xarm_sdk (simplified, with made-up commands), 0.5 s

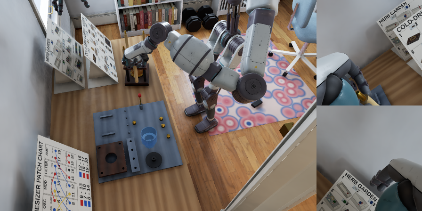R 817 -219 463, 0 0 -100, 100 0 0, 119, tips 21 -14 152, 30 130 154, 6 130 155. L 636 158 299, 6 -1 -100, -97 25 -6, 3, tips 24 -41 133, 28 -73 135, 9 -55 79. Base. Camera 881 1011 1162, -24 -55 -80, -91 41 -1
right.set_servo_cartesian([816.8, -218.8, 462.6, -179.9, 0.2, 90.0])
right.set_gripper_position(850)
right.move_thumb(21.3, -13.6, 151.9)
right.move_index(29.9, 129.6, 153.6)
right.move_middle(5.7, 130.3, 154.5)
left.set_servo_cartesian([635.8, 158.2, 298.5, -176.4, 0.6, -104.6])
left.set_gripper_position(19)
left.move_thumb(24.0, -40.8, 132.8)
left.move_index(28.5, -72.6, 135.3)
left.move_middle(8.8, -55.3, 79.2)
base.move(0.0, 0.0, 0.0)

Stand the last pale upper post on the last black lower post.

right.set_servo_cartesian([816.9, -218.9, 462.4, -180.0, 0.2, 90.1])
right.move_thumb(21.2, -13.5, 151.9)
right.move_index(30.0, 129.5, 153.6)
right.move_middle(5.7, 130.2, 154.5)
left.set_servo_cartesian([568.3, 60.9, 311.7, -176.4, 0.5, -105.0])
left.set_gripper_position(0)
left.move_thumb(27.4, -55.9, 125.8)
left.move_index(30.1, -57.5, 126.4)
left.move_middle(8.8, -56.3, 78.2)
